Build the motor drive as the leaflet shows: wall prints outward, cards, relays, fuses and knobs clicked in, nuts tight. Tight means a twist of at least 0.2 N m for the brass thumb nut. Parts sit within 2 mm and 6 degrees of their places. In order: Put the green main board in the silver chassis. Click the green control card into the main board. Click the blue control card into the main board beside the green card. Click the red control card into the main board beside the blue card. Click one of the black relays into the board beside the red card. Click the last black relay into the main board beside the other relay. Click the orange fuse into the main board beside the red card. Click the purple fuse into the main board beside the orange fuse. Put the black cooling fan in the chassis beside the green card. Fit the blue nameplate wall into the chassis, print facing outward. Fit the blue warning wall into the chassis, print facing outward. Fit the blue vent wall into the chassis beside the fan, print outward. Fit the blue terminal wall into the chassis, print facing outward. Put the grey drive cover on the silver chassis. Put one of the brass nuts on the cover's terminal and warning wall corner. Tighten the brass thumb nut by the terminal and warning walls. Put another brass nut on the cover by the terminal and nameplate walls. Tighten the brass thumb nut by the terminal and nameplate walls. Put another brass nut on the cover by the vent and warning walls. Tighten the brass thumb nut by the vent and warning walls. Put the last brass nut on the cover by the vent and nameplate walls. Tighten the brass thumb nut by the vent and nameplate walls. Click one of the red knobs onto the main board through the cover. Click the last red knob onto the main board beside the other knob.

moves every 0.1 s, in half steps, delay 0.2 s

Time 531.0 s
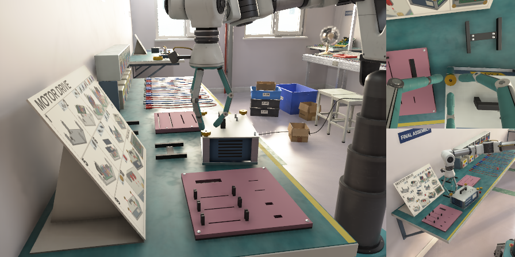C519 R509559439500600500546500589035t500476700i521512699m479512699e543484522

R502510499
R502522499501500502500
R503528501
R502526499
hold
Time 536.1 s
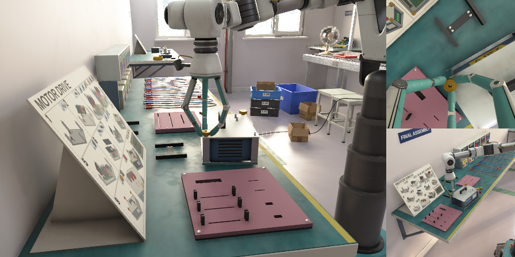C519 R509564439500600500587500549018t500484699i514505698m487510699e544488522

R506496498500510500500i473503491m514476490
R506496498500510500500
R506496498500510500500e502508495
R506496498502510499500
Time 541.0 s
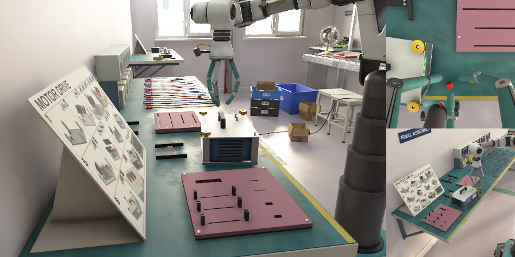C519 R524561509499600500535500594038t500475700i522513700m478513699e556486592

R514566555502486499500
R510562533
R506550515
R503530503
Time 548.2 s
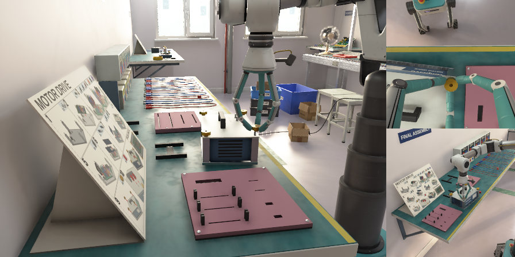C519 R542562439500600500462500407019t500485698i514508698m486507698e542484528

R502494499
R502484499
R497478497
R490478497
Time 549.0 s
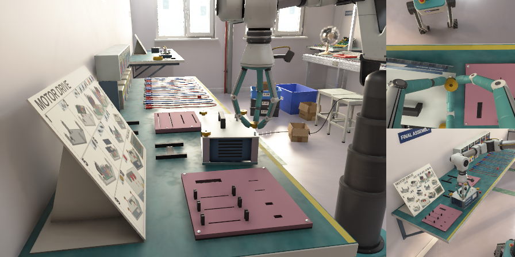C519 R540559439500600500462500407019t500485698i515508699m486508698e541482528

R499498498501500502500
Ri479488491m520491492
hold
R506498498
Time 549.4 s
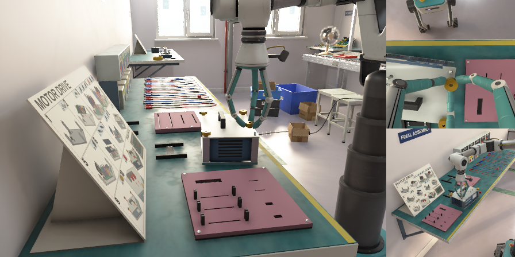C519 R537559439500600500462500407019t500485698i515508699m486508698e541482528

R515500499
R524502502
R527504503
R522506502m519488492
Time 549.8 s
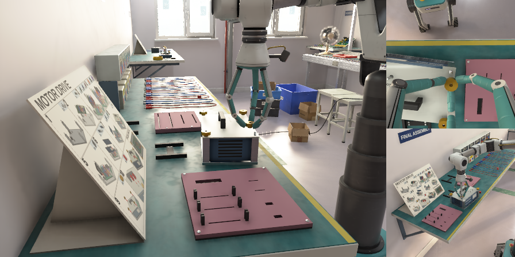C519 R538559439500600500462500407019t500485698i515508699m487509698e541482527

R513508500
R508508499t501512497i482490493m515489494
R504508499t501509498i486491495m511491496
R504510499
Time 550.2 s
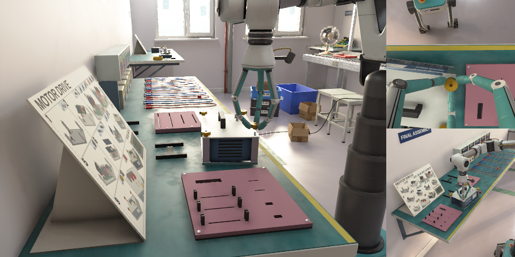C519 R541560439500600500462500407019t500485698i514508698m487510698e542483528

R502510499t501510497i486492495
R504510499m513493495
hold
Rt501512496i485491494m514492494
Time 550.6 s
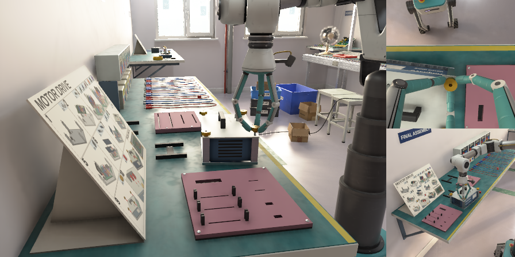C519 R541562439500600500462500407020t500484699i514508699m486508699e542484528

Ri484490494m516491494
Rt501513496m516490494
Rt501513496i483489493
R502498499500502500500t501514495i482488492m518489492
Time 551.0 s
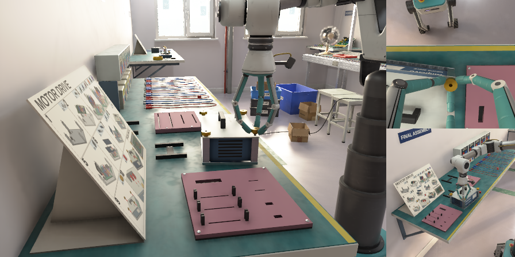C519 R541563439500600500462500407020t500484699i514509698m486509699e542484528

R502502499500512500500t501515495i481488492m519488492
R502506499500530500500t501515495i480487492
R504504499500568500500i480487491m520488492
R504502500500606500500t501517494i478486490m521487491
R504502500500632500500i478487490
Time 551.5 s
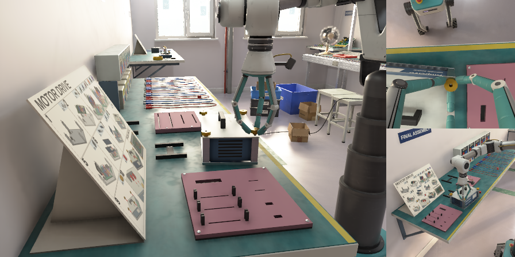C519 R541563439500600500456500410019t500485698i514508698m486508699e542485528

R504502500500644500500
R506502498500646500500
R506502498500648500500
R506502498500646500500e507526502
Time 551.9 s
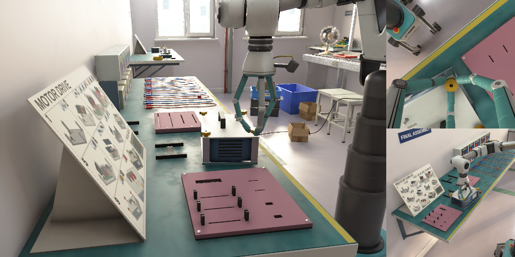C519 R541564439500600500409500459019t500485698i515508698m486508698e542486528

R506502498500648500500
R506502498500648500500
R506502498500648500500t501515495
R503500497500646500500
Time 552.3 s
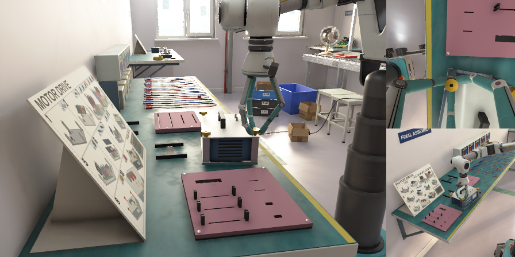C519 R542564439500600500410500544019t500486698i515508698m487509698e543490528

R503502497500646500500
R503502497500648500500t501515495i475489490m519487492
R503502497500648500500e510532498
R503502497500648500500
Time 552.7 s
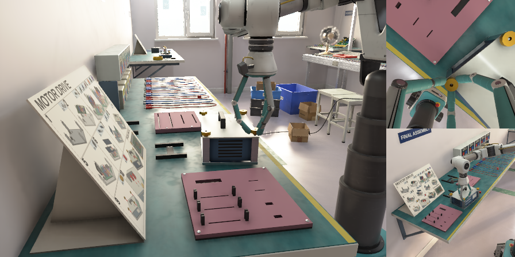C519 R542564439500600500476500597019t500485698i516508698m488509698e544493528

R503502497500646500500
R502502499500646500500
R502502499500648500500
R502502499500648500500
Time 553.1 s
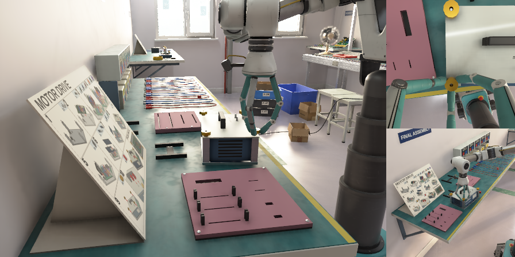C519 R542564439500600500559500581019t500485698i516508698m488508698e546498527

R502502499500648500500
R502502499502648499500
R502502499500648500500e508518497
R503502501500648500500
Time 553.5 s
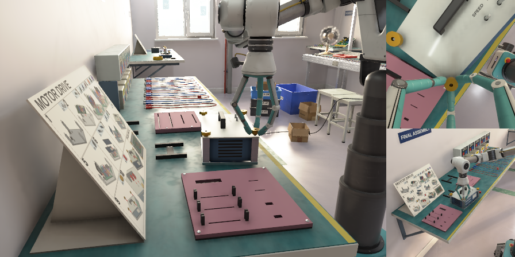C519 R541564439500600500600500507019t500485698i515508698m487508698e548503527

R503502501500646500500t501516495i475489490m519488492
R504502500500646500500
R504502500500640500500
R504502499500600500500
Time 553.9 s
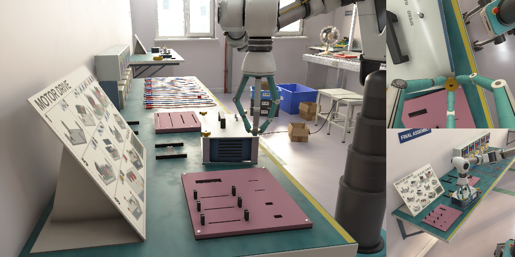C519 R541564439500600500569500428019t500485698i515508698m487508698e549506526

hold
R504502499500518500500
hold
hold
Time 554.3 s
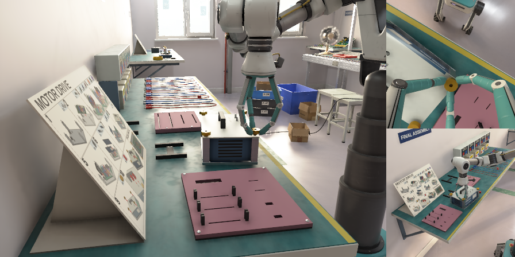C519 R541564439500600500512500401019t500485698i514508698m486507698e551510525

R504500499500498500500t501512496i482491493m515492494
R504500499500486500500t500504499i494497498m505497498
R503500497500446500500t500499500i501500500m499500500
R503500497500400500500t500499500i501500500m499500500
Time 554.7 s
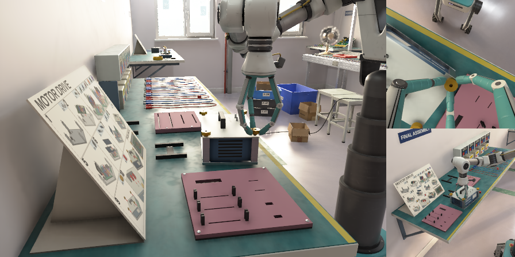C519 R541564439500600500511500401019t500485698i514509698m486507698e551510526

R503500497500368500500t500498500i502501500m500501500
R501498497501356502500t500499500i503501500m499502500
R503498497500354500500t500498500i503501500m498502500
R503496497500352500500
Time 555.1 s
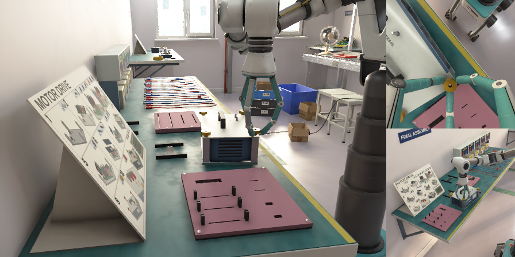C519 R541564439500600500555500416024t500482699i516510698m484508699e550507526

R504498499500352500500t500498500m498501500
R504498499501352502500t500498500i501501500m498501500
R504498499501354502500t500498501i502501501
R506498498500354500500t500498501m498501501
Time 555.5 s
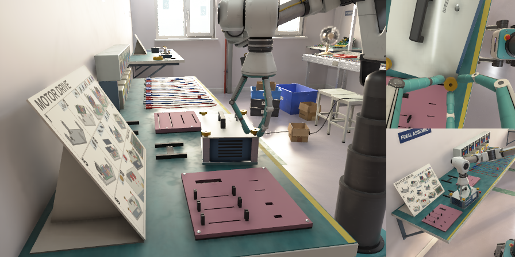C519 R541564438500600500599500489029t500480699i518511698m482510699e547501527

R504498500500352500500m499501501
R504498500500352500500t500499500e493482505
R503496501500352500500t500499500
R504498499500352500500
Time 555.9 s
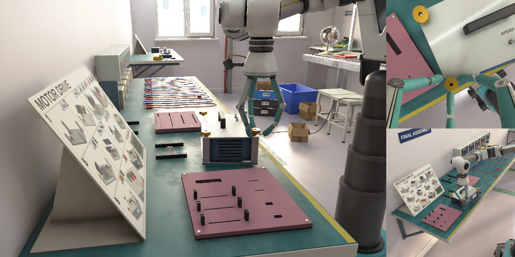C519 R542564438500600500572500570034t500477700i520512699m480511699e545496527

R502498499500352500500
R503498501500352500500
R503498501500352500500
R503498501500352500500
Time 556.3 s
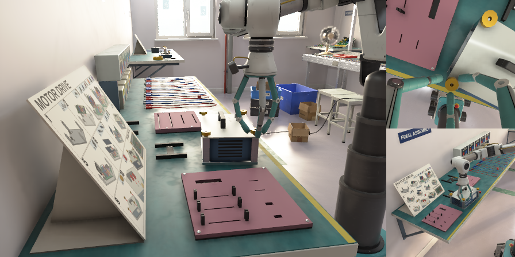C519 R542564439500600500491500600034t500476700i520512699m480512700e544492528

R502498499500354500500
R502498499500354500500
R500498500500352500500
R500498500500352500500
